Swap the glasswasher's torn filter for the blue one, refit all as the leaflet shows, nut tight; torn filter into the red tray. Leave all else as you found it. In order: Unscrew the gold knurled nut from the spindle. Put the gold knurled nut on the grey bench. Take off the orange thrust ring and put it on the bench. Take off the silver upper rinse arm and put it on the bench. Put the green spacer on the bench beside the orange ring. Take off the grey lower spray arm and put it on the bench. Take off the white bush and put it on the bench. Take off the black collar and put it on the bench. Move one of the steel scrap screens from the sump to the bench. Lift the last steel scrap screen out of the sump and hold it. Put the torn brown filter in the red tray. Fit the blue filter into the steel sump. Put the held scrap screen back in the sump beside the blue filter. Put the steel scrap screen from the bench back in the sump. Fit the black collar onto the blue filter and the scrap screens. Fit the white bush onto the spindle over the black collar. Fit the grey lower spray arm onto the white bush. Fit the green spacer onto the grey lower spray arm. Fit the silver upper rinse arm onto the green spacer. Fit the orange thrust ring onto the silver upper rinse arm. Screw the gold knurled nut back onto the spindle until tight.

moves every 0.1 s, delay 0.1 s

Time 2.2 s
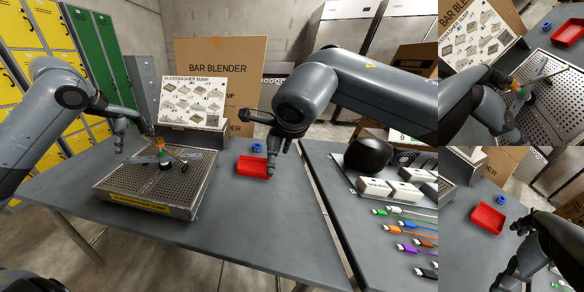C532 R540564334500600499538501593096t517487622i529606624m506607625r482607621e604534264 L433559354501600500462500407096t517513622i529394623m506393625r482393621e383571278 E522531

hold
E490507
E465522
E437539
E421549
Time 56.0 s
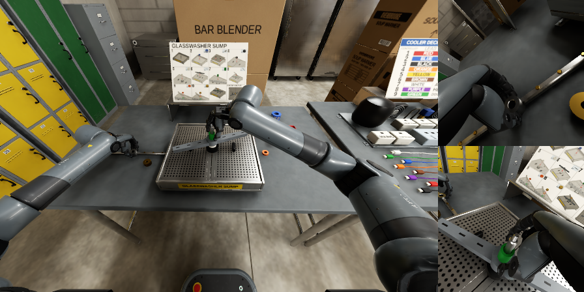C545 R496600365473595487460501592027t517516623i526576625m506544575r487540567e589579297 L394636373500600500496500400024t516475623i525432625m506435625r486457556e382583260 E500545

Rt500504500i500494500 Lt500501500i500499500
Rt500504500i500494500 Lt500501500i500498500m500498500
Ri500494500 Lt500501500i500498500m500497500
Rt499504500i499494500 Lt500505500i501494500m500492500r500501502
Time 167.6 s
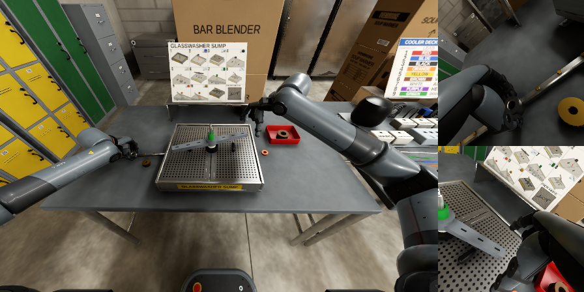C545 R535594371481598492468502595071t517487622i529605623m506544575r487540567e607572285 L396635369500600501508501400030t517479623i526431624m506433625r487460567e377572257 E500545

Li500504500
Lt501492499i500502500m500504499r500500499
Lt501483496i500506498m500509497r500500497
Lt502481496i499507498m500510497
Lt502482496i499509498m500509497r500500497
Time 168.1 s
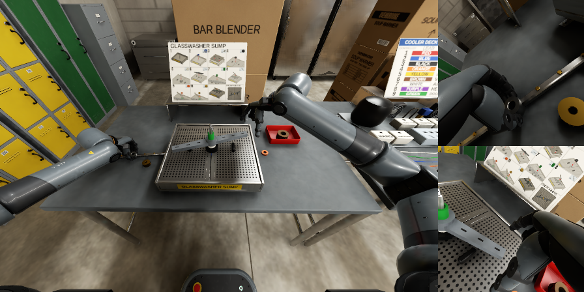C545 R535594371481598492468502595071t517487622i529605623m506544575r487540567e607572285 L396636369500600501508501400026t517477623i525433624m506435624r487460565e377572257 E500545

Li499509498r500500497
Lr500500497
Lr500500497
hold
Lr500500497
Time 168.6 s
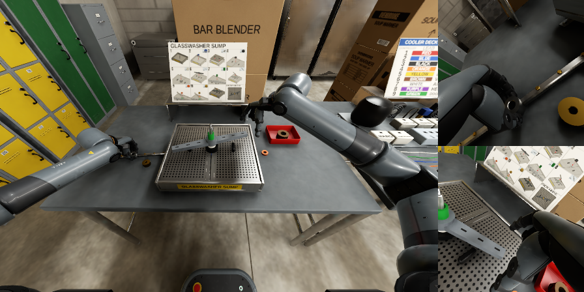C545 R535594371481598492468502595071t517487622i529605623m506544575r487540567e607572285 L396635369500600501508501400025t517476623i525433624m506436624r487460560e377572257 E500545

hold
hold
Lr500499499
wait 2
Lr500499499
hold
R501500500t500507502i499495502 L500499499
R510502500500501499500t500513502i499488502 L501488499
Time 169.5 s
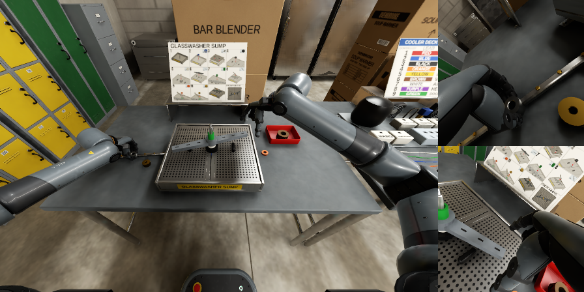C545 R535594371481598492468502595071t517487622i529605623m506544575r487540567e607572285 L396635369500600501508501400025t517476623i525433625m506436624r487458557e377572257 E500545

R522506501501502498500t500517501i498484501 L501473500
R533510502502503496500t500513500 L501461500t502480495i499511497m500509497r500499500e495476499
R540515502502504495500t500510499i499491499 L504454499t502478494i499512497m500510496e495474498
R540522502501505495500t500511500i499490500 L509450499499501500500t502475493i499513496m500512495
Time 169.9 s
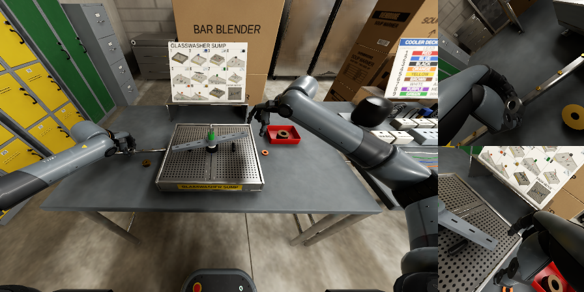C545 R544597372485599494471502596047t517504624i527590625m506544575r487540567e611571281 L396626369500600501508501400025t517476623i525433625m506436624r487458557e376566257 E500545

R536529503501505495500t500510500i499488500 L515449499499503500500
R529535503502504495500i500495500 L522451499500505500500
R522541502502504495500t500503500i500495500 L530455498500507500500
R515543501502505495500i500497500 L537460498500508500500
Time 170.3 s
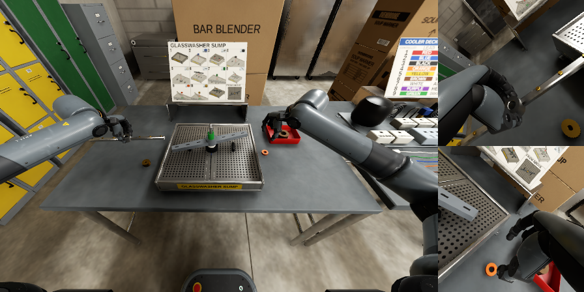C545 R559609373492600496478502597030t517515623i526578625m506544575r487540567e615573274 L402604369500600501503501400025t516476623i525433624m506436624r486457557e375557257 E500545

R509543500502505495500t500501500 L543466498500508500500
R505536500502504495500t500499500i500498500 L546472497499508500500
R501525500501502497500t500508499i499491499m500500498r500500499 L548475497499508500500
R500513499t499500500i500499500m500500501r500500501 L549476498500508500500
